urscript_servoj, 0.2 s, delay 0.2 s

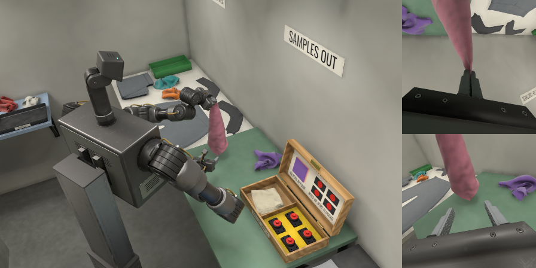R joints 27 22 -87 102 54 -43 24, 526 -47 141, 89 28 -37, 30 -95 0, 70. L joints 58 1 -68 91 62 -93 155, 678 16 383, 82 0 -57, 30 85 43, 2. Torso joints 926. Base. Camera -523 -954 1376, 59 53 -61, 61 -79 -9
servoj([0.4760, 0.3768, -1.5129, 1.7804, 0.9350, -0.7556, 0.4210]) # right
rq_move(94) # right
servoj([1.0096, 0.0197, -1.1918, 1.5963, 1.0896, -1.6290, 2.6973]) # left
rq_move(251) # left
set_torso([0.926])
set_base([0.000, 0.000, 0.0000])

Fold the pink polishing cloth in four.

servoj([0.4535, 0.3354, -1.5073, 1.7578, 1.0104, -0.7616, 0.3633]) # right
servoj([0.9984, 0.0081, -1.1702, 1.5846, 1.0928, -1.6173, 2.6974]) # left
rq_move(255) # left
set_base([0.000, 0.000, 0.0001])
